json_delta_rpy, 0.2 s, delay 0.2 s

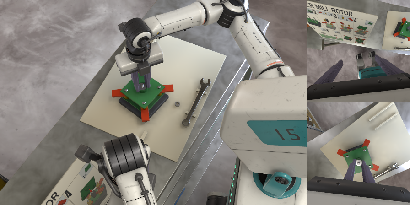R 457 -305 110, 0 0 -100, -82 -57 0, 23. L 353 118 346, 0 0 -100, 0 -100 0, 128. Base. Camera 235 343 1221, 14 -47 -87, -97 -23 -3

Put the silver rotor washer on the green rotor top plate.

{"right": {"grip": 0.26}}
